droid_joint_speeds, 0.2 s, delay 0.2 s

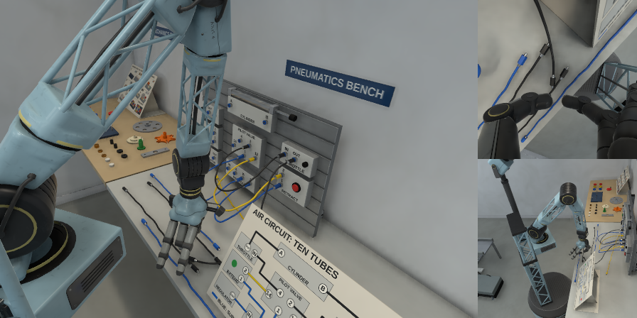R joints 47 38 25 142 -70 17 -137, 407 -151 95, -4 1 -100, -100 -2 4, 15, tips 0 -20 158, 30 125 157, 0 18 160, -30 123 159. Torso joints 603. Base. Camera -202 -471 769, 84 25 -49, 31 -95 5

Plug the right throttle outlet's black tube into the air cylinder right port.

[-0.06, 0.26, -0.11, -0.16, -0.15, 0.08, 0.17, 0.94, 0.000, 0.009, -0.003, 0.000, -0.007, 0.008, 0.000, -0.011, -0.007, 0.000, -0.007, 0.003, -0.001, 0.000, 0.000, 0.00]
